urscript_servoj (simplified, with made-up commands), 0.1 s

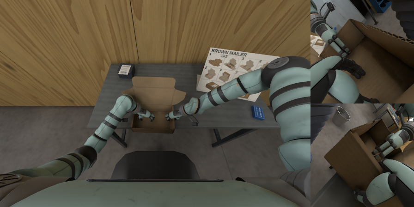R joints 87 45 -127 105 -10 -4 79, 377 -109 818, 11 -3 -99, 4 100 -3, 14, tips 13 34 101, 17 60 104, 3 60 104. L joints 20 13 -24 95 83 -102 -28, 378 57 814, 0 -1 -100, 4 100 -1, 52, tips 13 -7 104, 18 -70 105, 4 -73 105. Torso joints 309. Base. Head 0 53. Camera 94 1 1426, 56 0 -83, 0 -100 0
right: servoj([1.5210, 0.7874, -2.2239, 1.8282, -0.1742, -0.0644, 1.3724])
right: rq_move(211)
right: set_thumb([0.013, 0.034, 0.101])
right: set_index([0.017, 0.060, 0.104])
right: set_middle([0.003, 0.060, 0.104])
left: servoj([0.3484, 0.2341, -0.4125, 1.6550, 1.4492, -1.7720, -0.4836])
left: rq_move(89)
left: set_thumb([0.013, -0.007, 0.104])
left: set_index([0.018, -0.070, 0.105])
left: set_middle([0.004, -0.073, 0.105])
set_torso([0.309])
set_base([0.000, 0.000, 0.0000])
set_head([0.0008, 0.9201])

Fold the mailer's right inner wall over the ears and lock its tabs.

right: servoj([1.4844, 0.8287, -2.1903, 1.8242, -0.2055, -0.0244, 1.3457])
right: rq_move(255)
right: set_thumb([0.014, 0.043, 0.097])
right: set_index([0.017, 0.045, 0.100])
right: set_middle([0.004, 0.052, 0.102])
left: servoj([0.3349, 0.2311, -0.4010, 1.6140, 1.4403, -1.7437, -0.5427])
left: rq_move(70)
left: set_thumb([0.013, -0.004, 0.105])
left: set_index([0.018, -0.075, 0.105])
left: set_middle([0.004, -0.075, 0.105])
set_torso([0.308])
